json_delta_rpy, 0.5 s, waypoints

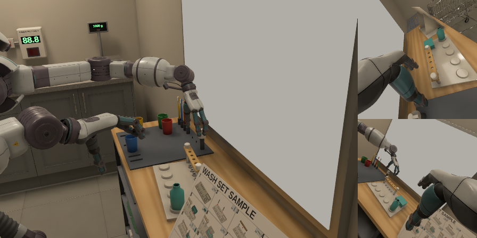R 568 -373 349, 39 25 -88, 75 46 47, 119, tips 21 -14 152, 30 130 154, 6 130 154. L 889 141 172, 0 -1 -100, -30 96 -1, 109, tips 21 5 153, 33 -121 156, 9 -126 154. Base. Camera 613 -1239 762, 14 92 -36, 98 -17 -5

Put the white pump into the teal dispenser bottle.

{"right": {"position": {"x": 0.1, "y": 0.2, "z": -0.2}, "thumb": {"thumb_x": -0.1, "thumb_y": 0.1, "thumb_z": 0.0}, "index": {"index_x": 0.1, "index_y": -0.1, "index_z": 0.0}, "middle": {"middle_x": -0.1, "middle_y": -0.1, "middle_z": 0.0}}, "left": {"position": {"x": 42.9, "y": 79.1, "z": -3.7}, "rotation": {"roll": 0.4, "pitch": 0.0, "yaw": 5.1}, "grip": 0.60, "thumb": {"thumb_x": 0.0, "thumb_y": -21.2, "thumb_z": 0.0}, "index": {"index_x": -0.1, "index_y": 15.8, "index_z": -1.7}, "middle": {"middle_x": -0.1, "middle_y": 20.6, "middle_z": 0.1}}}
